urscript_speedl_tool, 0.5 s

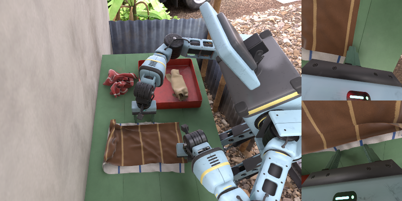R -32 960 758, -1 100 2, -100 -1 -6, 70. L 158 958 556, -2 96 26, 100 0 5, 0. Base. Camera 974, 0 73 68, 100 0 0

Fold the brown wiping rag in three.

speedl(in_tool([-0.014, 0.011, 0.000, 0.01, 0.01, -0.05]), a=5) # right
rq_move(75) # right
speedl(in_tool([0.000, 0.000, 0.000, 0.00, 0.00, 0.00]), a=5) # left
rq_move(255) # left
set_base([0.000, 0.000, 0.000])
